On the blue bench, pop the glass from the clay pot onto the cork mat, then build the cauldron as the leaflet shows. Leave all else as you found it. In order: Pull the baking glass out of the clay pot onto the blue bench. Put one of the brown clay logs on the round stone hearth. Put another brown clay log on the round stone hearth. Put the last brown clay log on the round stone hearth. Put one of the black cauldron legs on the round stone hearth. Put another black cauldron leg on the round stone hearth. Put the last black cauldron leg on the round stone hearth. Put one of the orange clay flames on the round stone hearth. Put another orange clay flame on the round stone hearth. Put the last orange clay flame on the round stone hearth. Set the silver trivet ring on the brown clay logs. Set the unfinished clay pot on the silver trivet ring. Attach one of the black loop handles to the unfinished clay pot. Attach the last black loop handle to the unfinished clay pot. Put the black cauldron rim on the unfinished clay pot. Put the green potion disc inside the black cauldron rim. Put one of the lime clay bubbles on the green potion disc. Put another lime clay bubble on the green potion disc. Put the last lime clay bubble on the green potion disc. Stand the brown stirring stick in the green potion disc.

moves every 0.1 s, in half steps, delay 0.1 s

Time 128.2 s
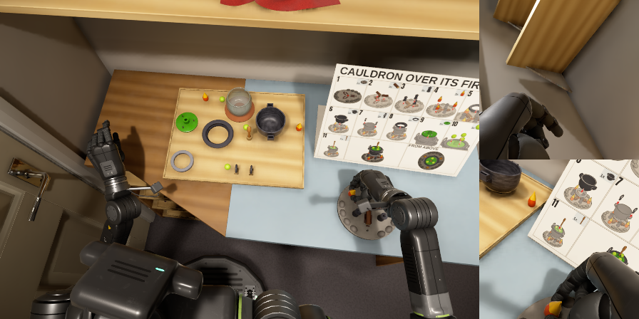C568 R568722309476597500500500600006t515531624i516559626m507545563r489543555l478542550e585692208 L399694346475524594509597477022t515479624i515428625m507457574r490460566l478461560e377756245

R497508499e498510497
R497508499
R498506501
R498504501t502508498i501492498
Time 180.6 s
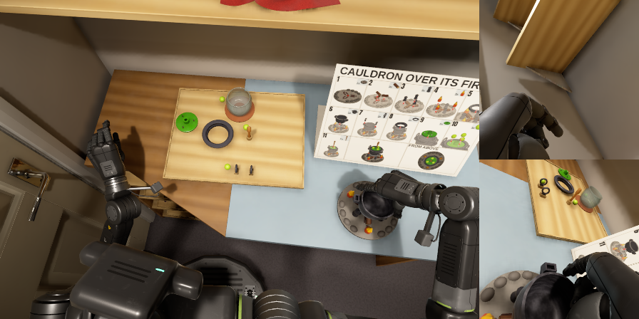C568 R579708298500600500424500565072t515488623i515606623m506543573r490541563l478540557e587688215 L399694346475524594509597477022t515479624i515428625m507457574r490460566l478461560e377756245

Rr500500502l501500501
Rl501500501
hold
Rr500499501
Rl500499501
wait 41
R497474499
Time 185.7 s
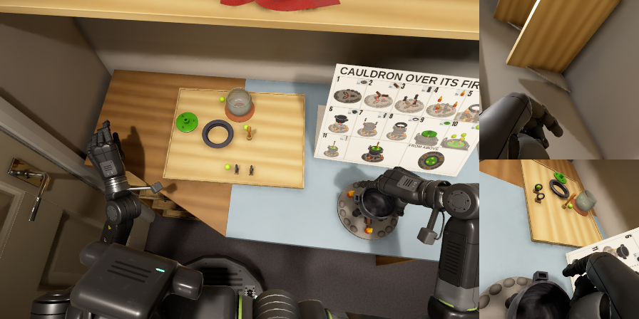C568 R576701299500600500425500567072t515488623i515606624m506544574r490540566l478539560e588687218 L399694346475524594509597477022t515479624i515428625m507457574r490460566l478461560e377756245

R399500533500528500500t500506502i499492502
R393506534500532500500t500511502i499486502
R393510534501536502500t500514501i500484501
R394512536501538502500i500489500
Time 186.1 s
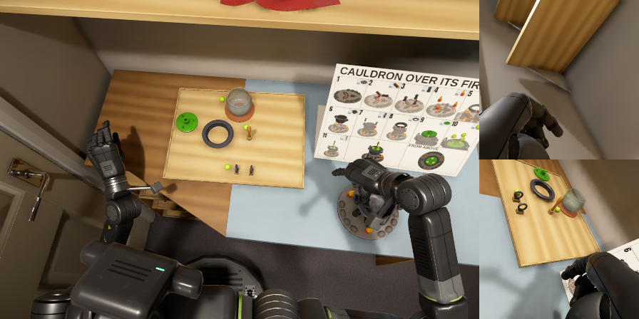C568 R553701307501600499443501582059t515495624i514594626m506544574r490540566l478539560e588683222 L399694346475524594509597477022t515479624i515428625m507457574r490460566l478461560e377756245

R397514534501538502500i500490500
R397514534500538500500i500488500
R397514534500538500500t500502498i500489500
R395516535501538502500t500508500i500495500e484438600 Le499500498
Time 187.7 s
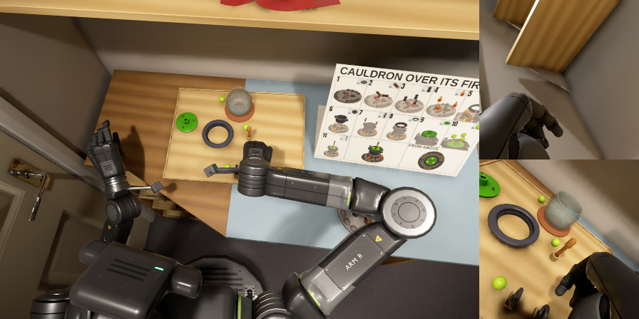C568 R495715327500600499508501600024t515520625i515573625m506544574r490540566l479539560e568656278 L399694346475524594509597477022t515479624i515428625m507457574r490460566l478461560e377756245

hold
R499508498502500499500
R501528497
R500536496502498499500
R500530496
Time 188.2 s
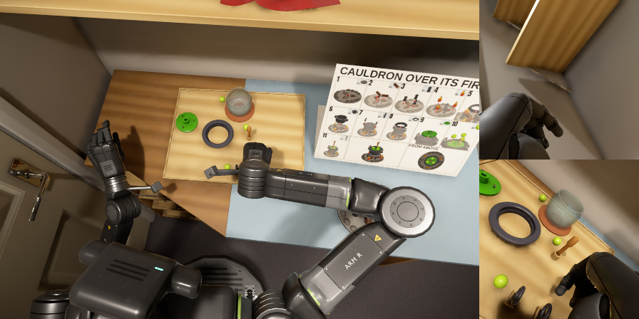C568 R495720327500600500508500600024t515520625i515573625m506544574r490540566l479539560e568659279 L398694346475524594509597477022t515479624i515428625m507457574r490460566l478461560e377756245

R499516498
R499506498
hold
hold
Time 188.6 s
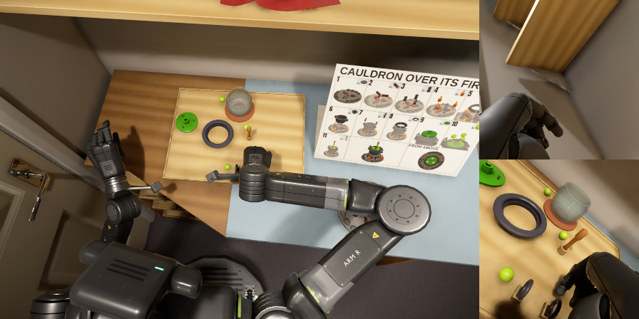C568 R495723327500600500507500600024t515520625i515573625m506544574r490540566l479539560e568660280 L399694346475524594509597477022t515479624i515428625m507457574r490460566l478461560e377756245

Rt500505500i500495500
R499498498
Rt500505500i500495500
Rt500505500i500495500
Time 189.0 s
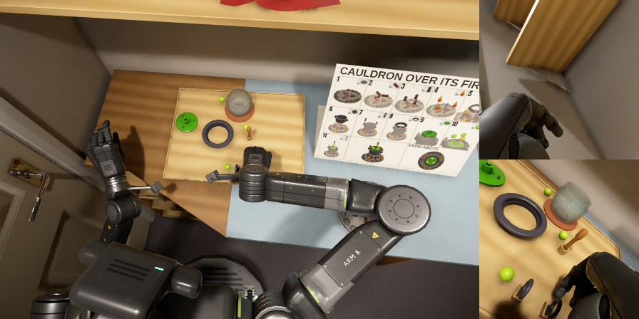C568 R495723327500600500507499600017t516524625i515569626m506544574r490540566l479539560e568660280 L399694346475524594509597477022t515479624i515428625m507457574r490460566l478461560e377756245

Rt500505500i500495500
Rt500505500i500495500
Rt500503499i500496499m500500499
Rt500507498i501492498m500500497r500500497l500500498
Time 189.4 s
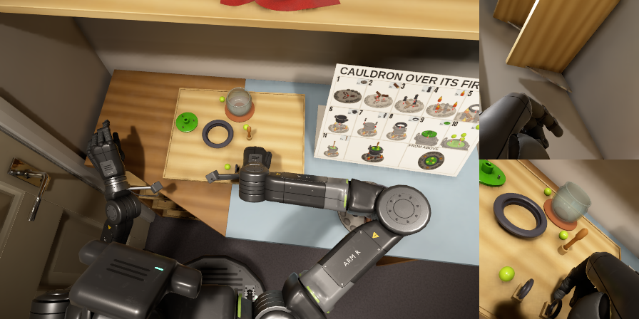C568 R495723327500600500507499600013t516527625i515566626m506544574r490540566l479539560e568660280 L399694346475524594509597477022t515479624i515428625m507457574r490460566l478461560e377756245

Rl501500497
Rt500510498i501492498m500500497r500500497
Rt500509498m500500497r500500497l501500497
Rm500500497r500500497
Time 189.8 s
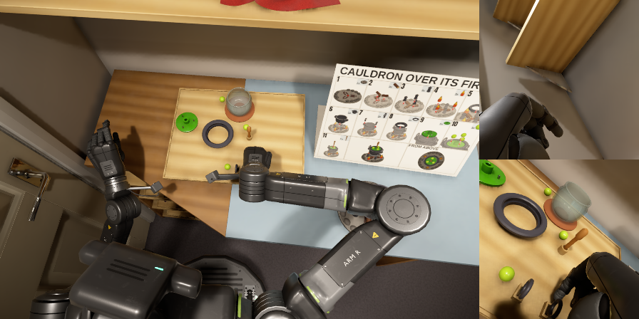C568 R495723327500600500507500600012t515528625i515565626m506544570r490540562l479539556e568660280 L399694346475524594509597477022t515479624i515428625m507457574r490460566l478461560e377756245

Rm500500497r500500497l500500498
hold
Rm500500497r500501498l500501498
R501498497
hold
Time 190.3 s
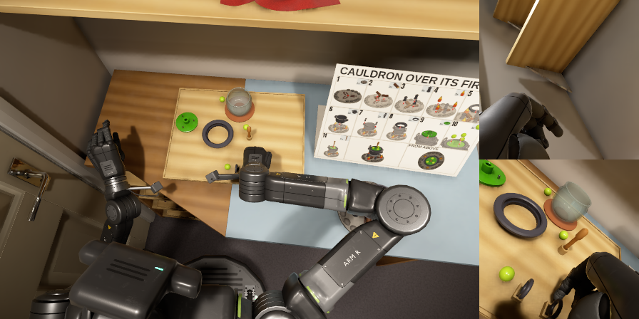C568 R495723327500600500507499600012t515528625i515565626m506544566r490540559l479540553e568660280 L399694346475524594509597477022t515479624i515428625m507457574r490460566l478461560e377756245

Rt501508498m500501498r500501499l500501499
hold
hold
R498484497r500502499
R503470494
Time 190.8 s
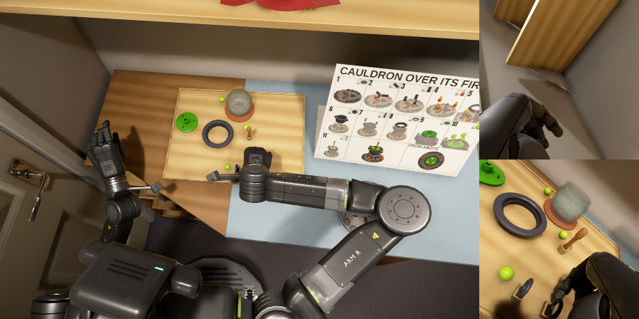C568 R495723326500600500507500600012t515528624i515565626m506545564r490541558l478541552e569660280 L399694346475524594509597477022t515479624i515428625m507457574r490460566l478461560e377756245

R530462485500502500500
R559462475e548498431
R580462467500504500500
R592462463500504500500
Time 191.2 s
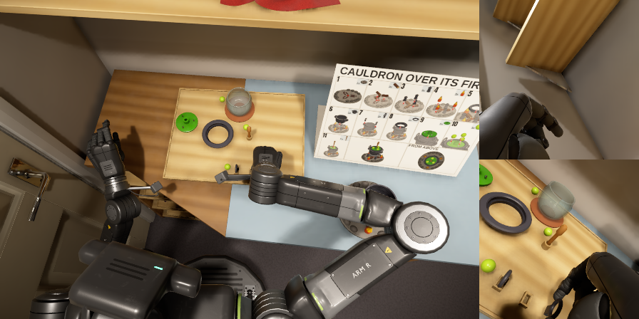C568 R504715323500600501509499600012t515528624i515565626m506545564r490543557l478541552e574659272 L398694346475524594509597477022t515479624i515428625m507457574r490460566l478461560e377756245

R596464463500504500500
R596466463500504500500
R596466463499506498500
R595464464499506498500
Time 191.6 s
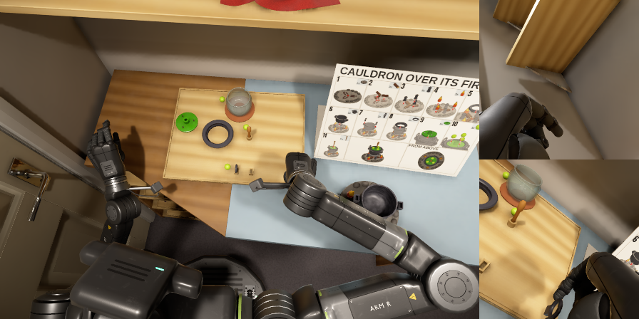C568 R525708315500600501512499599012t515528624i515565626m506545564r490543557l478541552e586667248 L399694346475524594509597477022t515479624i515428625m507457574r490460566l478461560e377756245

R595466464499506498500
R596468463500506500500
R596470463
R595474464499504498500e491554440
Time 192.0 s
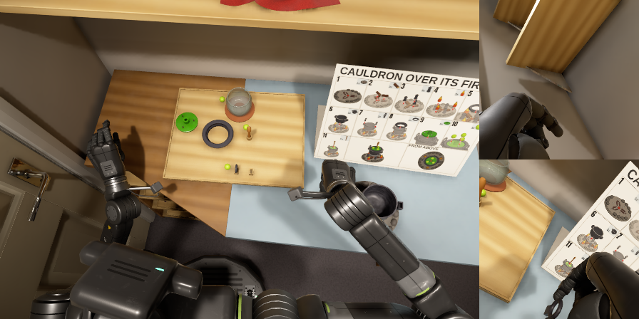C568 R548701306500600501516499599012t515528624i515565626m506545564r490543557l478541552e589682223 L399694346475524594509597477022t515479624i515428625m507457574r490460566l478461560e377756245

R585482467497504499500e492552454
R570488473
R552500482499502498500
R531506489
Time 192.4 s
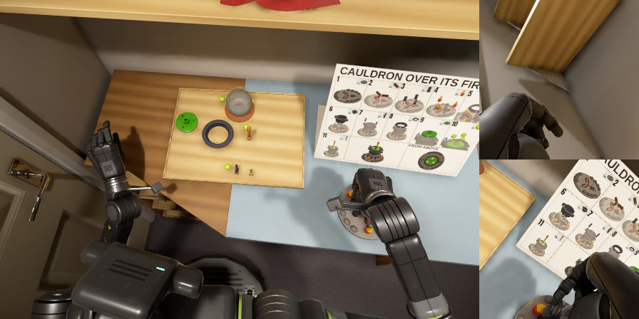C568 R563698300499600501518499598012t515528624i515565626m506545564r490543557l478541552e587690216 L399694346475524594509597477022t515479624i515428625m507457574r490460566l478461560e377757246

R513508495499502498500
hold
hold
hold
hold
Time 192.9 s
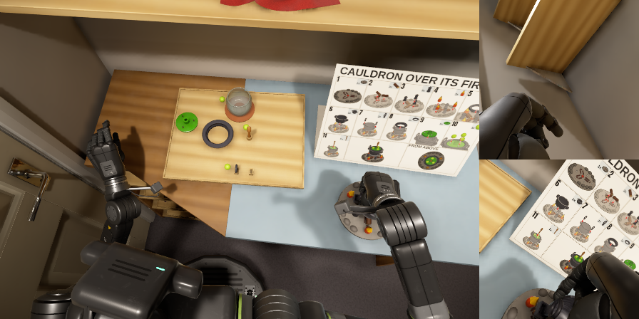C568 R566700299500600500519500598012t515528624i515565626m506545564r490543557l478541552e586692213 L399694346475524594509597477022t515479624i515428625m507457574r490460566l478461560e377757246

hold
R497498502
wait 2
R498498501
hold
R497498502
R493500504493494500500
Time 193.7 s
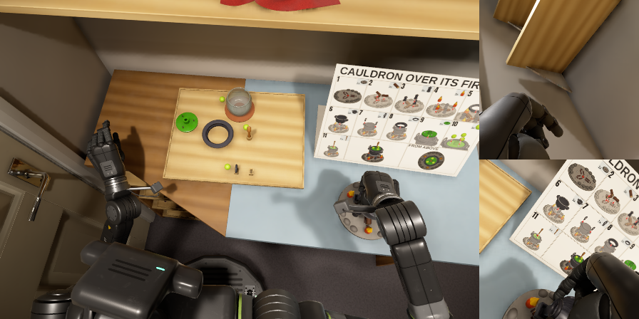C568 R565700300500600500519500598012t515528624i515565626m506545564r490543557l478541552e586692214 L399694346475524594509597477022t515479624i515428625m507457574r490460566l478461560e377757246

R490500506486490499500
R492502507488492500500
R499506505
R504508502
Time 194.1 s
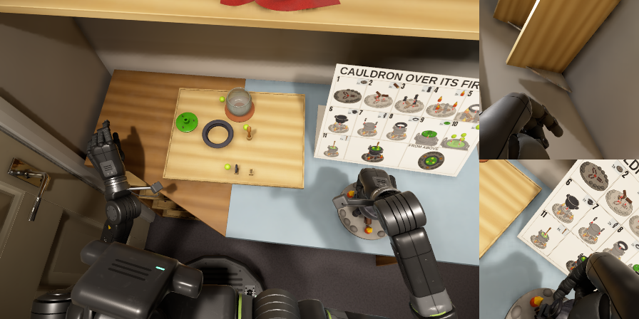C568 R564701301500600493514507599012t515528624i515565626m506545564r490543557l478541552e587689217 L399694346475524594509597477022t515479624i515428625m507457574r490460566l478461560e377757246

R500508500
R497508499
R497508499
R497504499
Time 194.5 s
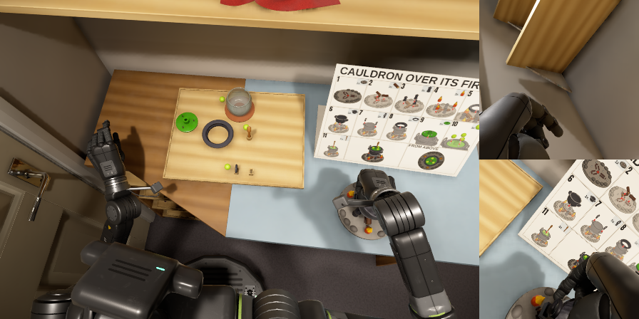C568 R565703301500600493514507599012t515528624i515565626m506545564r490543557l478541552e587689216 L399694346475524594509597477022t515479624i515428625m507457574r490460566l478461560e377757246

hold
R498498501
hold
hold
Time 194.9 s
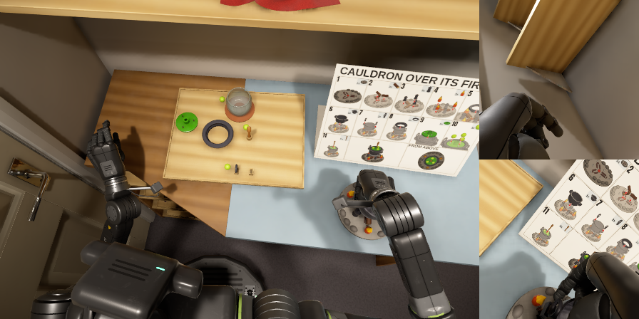C568 R565703301500600493514506599012t515528624i515565626m506545564r490543557l478541552e587690215 L399694346475524594509597477022t515479624i515428625m507457574r490460566l478461560e377757246

Rt501505499i501494499
Rt500501500i500499500
Rt500499500i500501500
Rt500499500i500501500
Rt500498500i500502500
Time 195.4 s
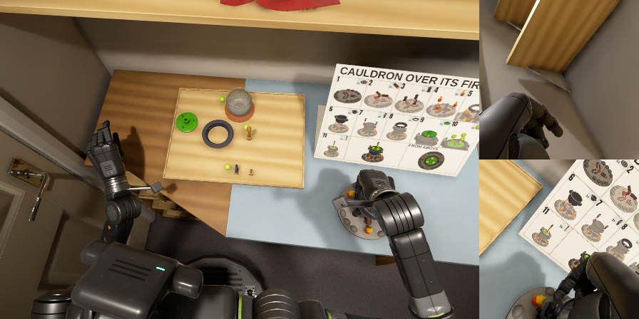C568 R565703301500600493514506599014t515526625i515567626m506545564r490543557l478541552e587690215 L399694346475524594509597477022t515479624i515428625m507457574r490460566l478461560e377757246

Rt500498500i500502500
Rt500494500i500507500m500499503r500500502l500500502
Rt500494500m500499505r500498504
Rm500500506r500499504l501498503
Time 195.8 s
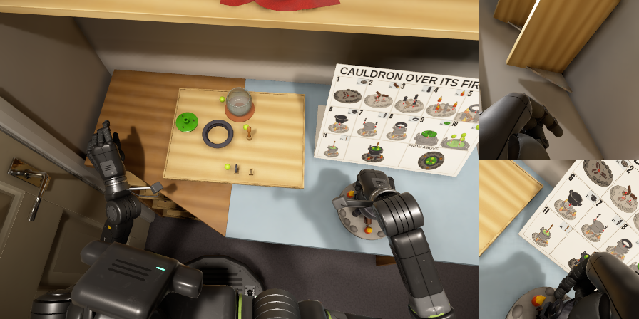C568 R565703301500600493514506599019t515524625i515570626m506544565r490543558l478541553e587690215 L399694346475524594509597477022t515479624i515428625m507457574r490460566l478461560e377757246

Rm500500506r499501504l501498503
Rm500500505r500501503l501499503
Rr500500502l500500502
Rl500500502
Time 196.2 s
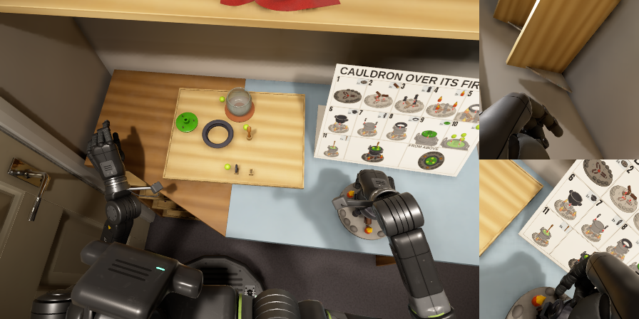C568 R565703301500600493514506599025t515519625i515574626m506544573r490542563l479539557e587690215 L399694346475524594509597477022t515479624i515428625m507457574r490460566l478461560e377757246

Rr500499501l500500502
Rr500499501
Rr500499501
Rr500499501
Rr500499501
Rr500500501
R498492501
R498468501
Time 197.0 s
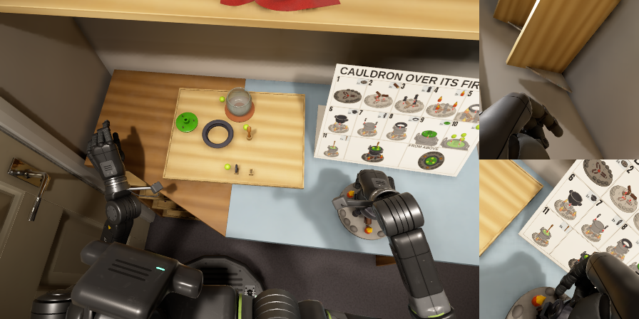C568 R565703301500600493514506599025t515519625i515574626m506544574r490540566l479539559e587689216 L399694346475524594509597477022t515479624i515428625m507457574r490460566l478461560e377757246

R487454505
R458470515
R429496525500498500500t500501500i500499500
R410512529
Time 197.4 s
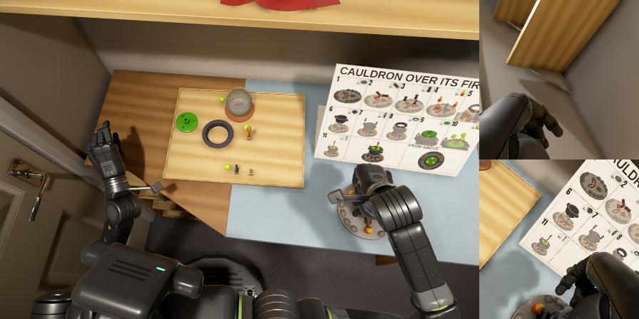C568 R557698304501600494514506599025t515519625i515574626m506544574r490540566l479539559e588684222 L399694346475524594509597477022t515479624i515428625m507457574r490460566l478461560e377757246

R401518532503498501500
R401518532
R400520530503498501500e494448573
R400520530503496501500e487444577
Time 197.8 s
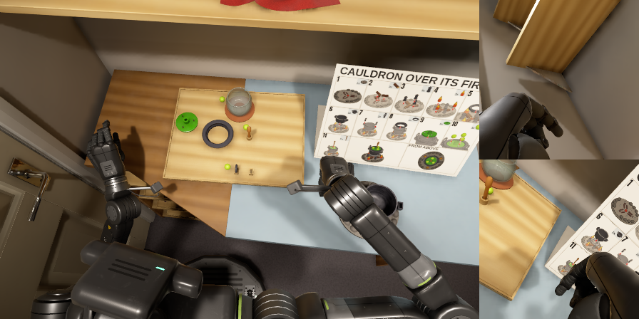C568 R536702311501600495512505599024t515520625i515574626m506544574r490540566l479539559e588674236 L399694346475524594509597477022t515479624i515428625m507457574r490460566l478461560e377756245

R402518531504496500500e479442584
R401520532e471442593
R401520532503498501500 Le499502503
R400520530504498502500
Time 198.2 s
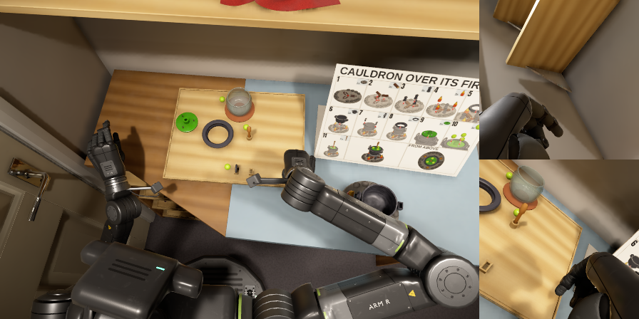C568 R515707318501600497510503599024t515520625i515574626m506544574r490540566l479539559e582661256 L399694346475524594509597477022t515479624i515428625m507457574r490460566l478461560e377757246

R403518528504498502500
R401522529503498501500
R404522530503498501500
R417522525503498501500
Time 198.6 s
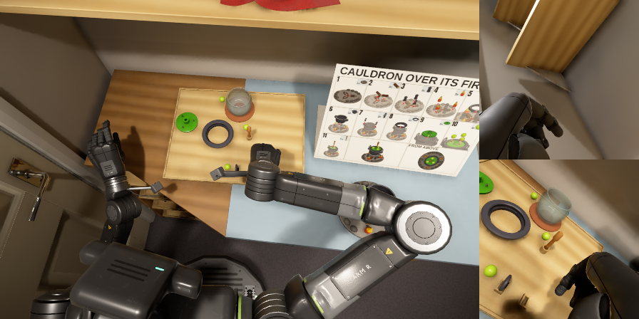C568 R495712324501600499509501600024t515520625i515574626m506544574r490540566l479539559e568653277 L399694346475524594509597477022t515479624i515428625m507457574r490460566l478461560e377756245

R434518517
R453514511
R472510507
R488504503
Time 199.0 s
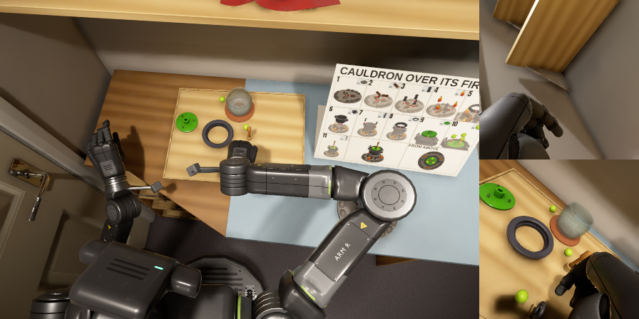C568 R485715328501600499508501600024t515520625i515574626m506544574r490540566l479539559e560653286 L398694346475524594509597477022t515479624i515428625m507457574r490460566l478461560e377756246

hold
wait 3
R501498497
R502498496
hold
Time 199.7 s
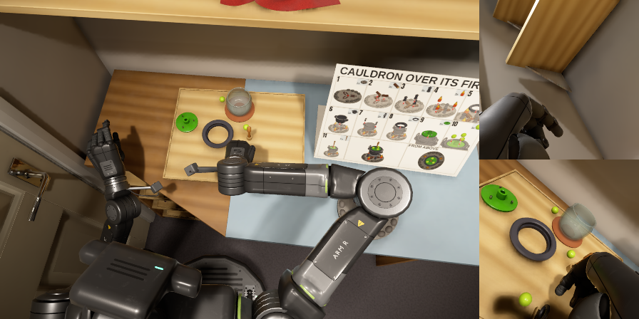C568 R484716328500600499508501600024t515520625i515574626m506544574r490540566l479539559e559653287 L398694346475524594509597477022t515479624i515428625m507457574r490460566l478461560e377756246

hold
hold
R498516497503496501500
R500534496503494501500
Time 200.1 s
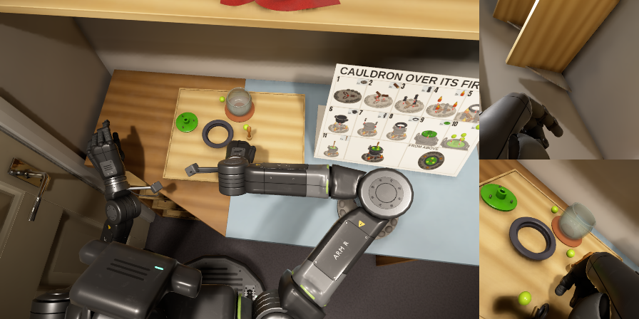C568 R484717328500600500507500600024t515520625i515574626m506544574r490540566l479539559e559654287 L398694346475524594509597477022t515479624i515428625m507457574r490460566l478461560e377756246

R501536497
R500524500e496506505
R499512498e495498503
hold
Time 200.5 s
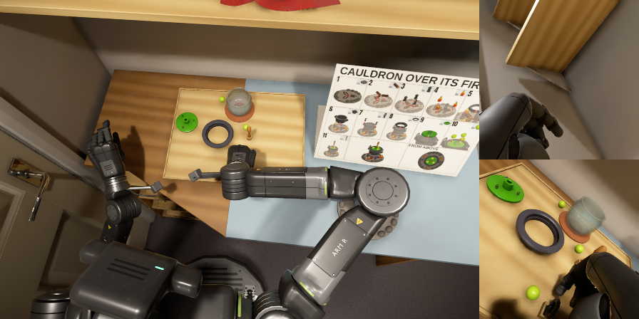C568 R484723328500600500506500600024t515520625i515574626m506544574r490540566l479539559e559656288 L398694346475524594509597477022t515479624i515428625m507457574r490460566l478461560e377756245

hold
Rt500503500i500495500
Rt500505500i500493500
R499498498t500505500i500493500
Rt500505500i500493500
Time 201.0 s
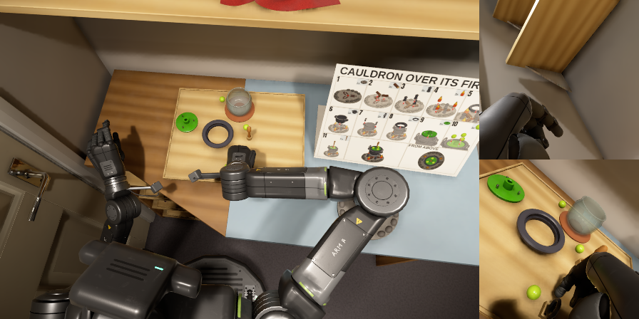C568 R484723328500600500506500600018t515523625i516568626m507544574r490540566l479539559e559656288 L398694346475524594509597477022t515479624i515428625m507457574r490460566l478461560e377756245

Rt500505500i500493500
Rt500501500i500497499
Rt500505499i501493498r500500499
Rt500508498i501491497m500500497r500500497l500500497
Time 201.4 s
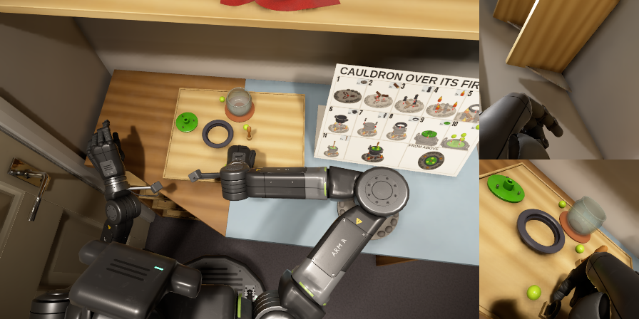C568 R484723328500600501506499600014t515525625i515564626m507544574r490540566l479539559e559656288 L398694346475524594509597477022t515479624i515428625m507457574r490460566l478461560e377756245

Ri501493498l501500497
Rt501510498i501492498m500500497r500500497
Rt501509498m500500497r500500497l501501498
Rm500500497l500500498
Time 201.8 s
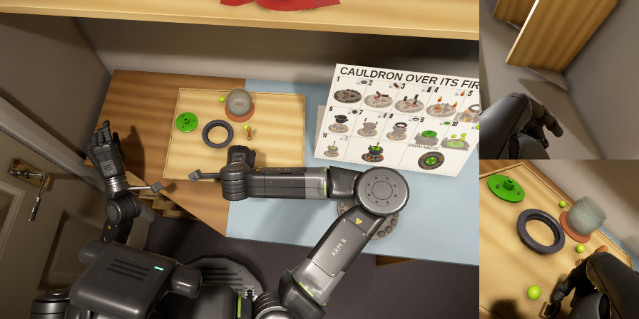C568 R484723328500600500506500600013t515526625i516563626m507544571r490540563l479539557e559656288 L398694346475524594509597477022t515479624i515428625m507457574r490460566l478461560e377756245

Rm500500497r500500497l500500498
R499496498m500500497l500500498
R499484498
R502468496m500500497r500501498l500501499
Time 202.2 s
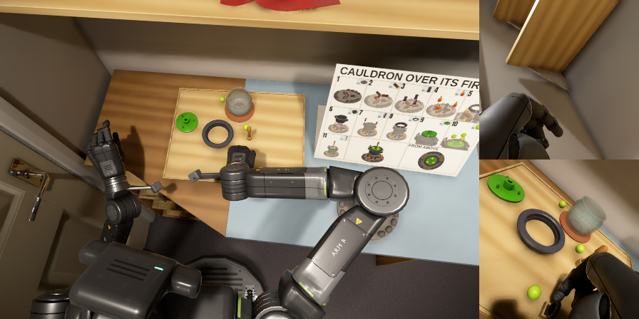C568 R484723328500600500506500600013t515526625i515563626m507544567r490540560l479539554e559656288 L398694346475524594509597477022t515479624i515428625m507457574r490460566l478461560e377756245

R525452490
R548442484
R576448475r499501499l500501499
R594460471
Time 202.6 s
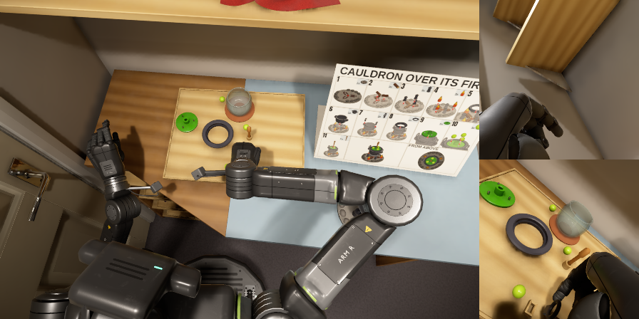C568 R489714326500600501506499600013t515526625i515563626m507544564r491541558l479540553e564654282 L398694346475524594509597477022t515479624i515428625m507457574r490460566l478461560e377756245

R602468469500502500500e577526393
R602468469
R604468468500502500500
R602468469499502498500
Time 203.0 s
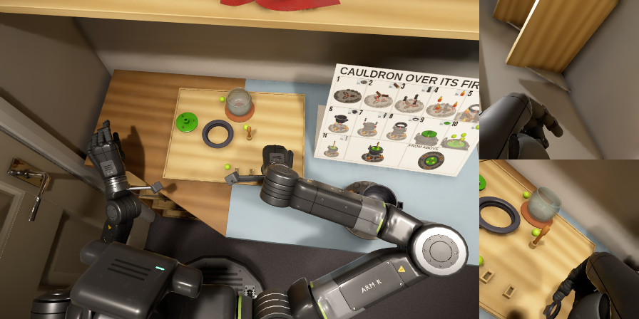C568 R513706319499600501507499600013t515526625i515563626m507544564r490542557l478541552e583663254 L399694346475524594509597477022t515479624i515428625m507457574r490460566l478461560e377757246

R602468469499504498500
R602468469
R600468470
R603468471499502498500
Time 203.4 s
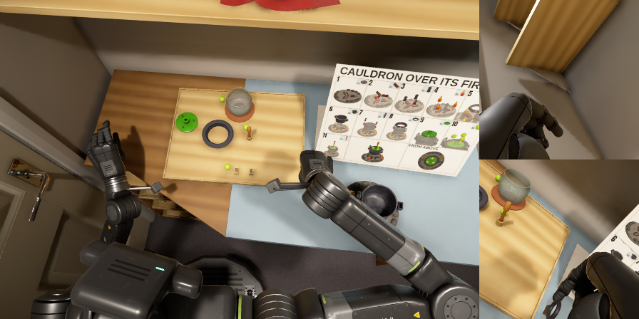C568 R535699312499600501509499600013t515526625i515563626m507544564r490542557l478541552e589676233 L399694346475524594509597477022t515479624i515428625m507457574r490460566l478461560e377756246

R603468471499504498500
R601468472
R600468470499502498500e494544462
R600468470
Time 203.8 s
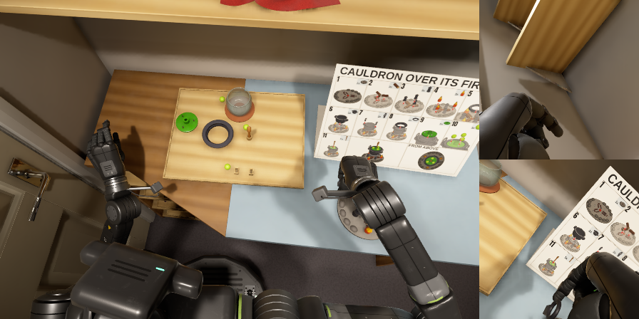C568 R555694306500600501510499599013t515526625i515563626m507544564r490542557l478541552e589683223 L399694346475524594509597477022t515479624i515428625m507457574r490460566l478461560e377756246

R601468472500502500500
R601472472499504498500
R600486473
R592504475499502498500e493524481
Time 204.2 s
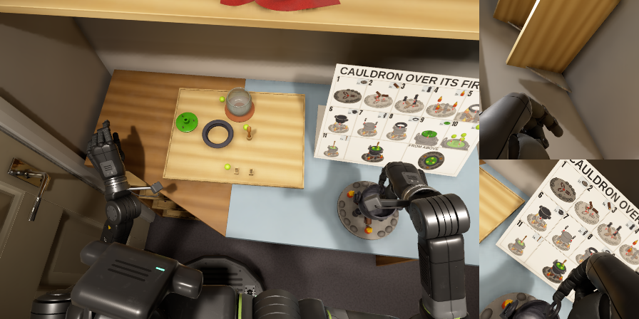C568 R580687299500600501512499599013t515526625i515563626m507544564r490542557l478541552e587690216 L399694346475524594509597477022t515479624i515428625m507457574r490460566l478461560e377757246

R565534481e490532475
R535556489e487534470
R514556496
R503536501
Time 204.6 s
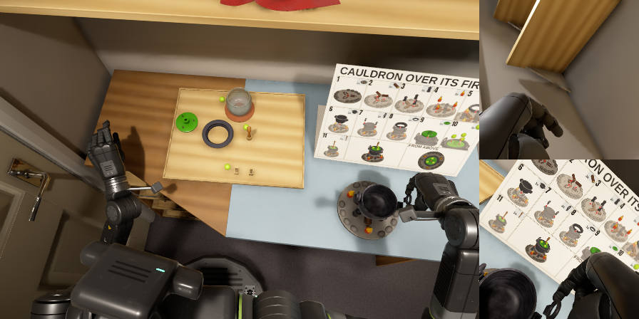C568 R592694295499600500513500599013t515526625i515563626m507544564r490542557l478541552e585695212 L399694346475524594509597477022t515479624i515428625m507457574r490460566l478461560e377756245

R498516501
hold
hold
R497498499500502500500
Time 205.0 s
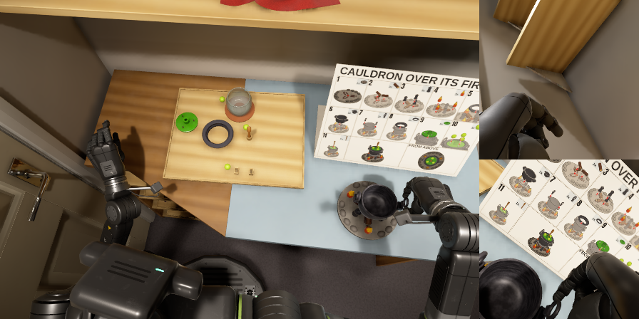C568 R593699295500600501513499599013t515526625i515563626m507544564r490542557l478541552e584697210 L399694346475524594509597477022t515479624i515428625m507457574r490460566l478461560e377756245

R497500499498502501500
R497500502491502501500
R496500505482502501500
R496500505479502503500
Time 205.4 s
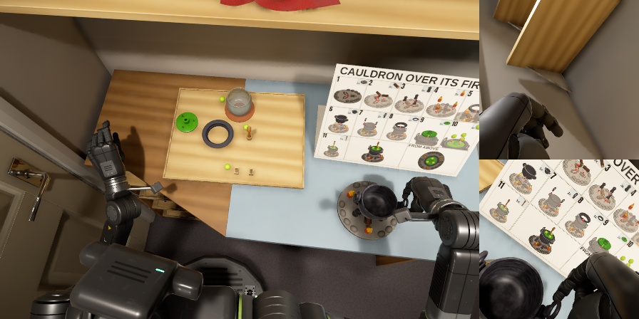C568 R592699295499600494514506599013t515526625i515563626m507544564r490542557l478541552e585694212 L399694346475524594509597477022t515479624i515428625m507457574r490460566l478461560e377756245

R498502504480504502500
R499504503487502501500
R502506503
R501508502500500500500
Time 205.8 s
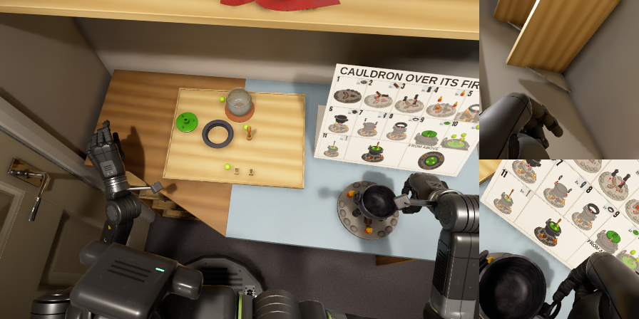C568 R592701296498599484515516598013t515526625i515563626m507544564r490542557l478541552e587691215 L399694346475524594509597477022t515479624i515428625m507457574r490460566l478461560e377756245

R498508501
R497506499
R497506499
R497504499
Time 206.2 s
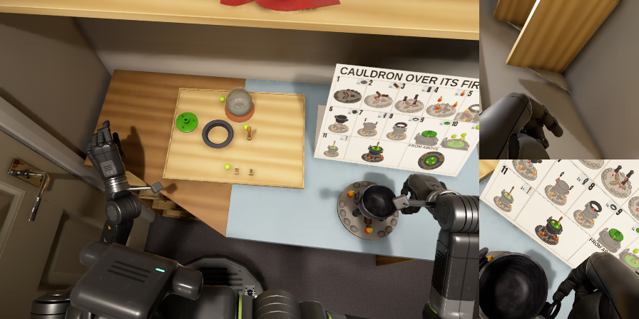C568 R592703296498599485516515598013t515526625i515563626m507544564r490542557l478541552e586691214 L399694346475524594509597477022t515479624i515428625m507457574r490460566l478461560e377756245

hold
hold
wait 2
R497498502
R495498503
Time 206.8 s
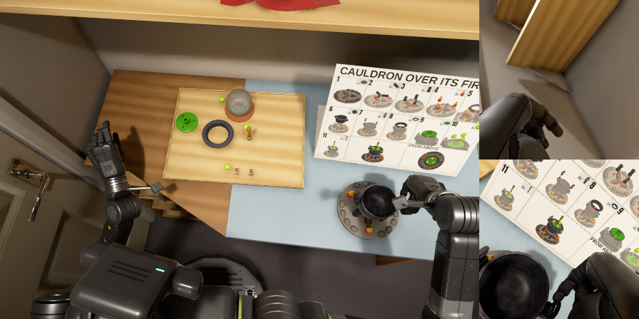C568 R592703296498599485516515598013t515526625i515563626m507544564r490542557l478541552e586692213 L399694346475524594509597477022t515479624i515428625m507457574r490460566l478461560e377756245

hold
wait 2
Rt500505499i500496499
Rt500501500i500499500
Rt500499500i500501500
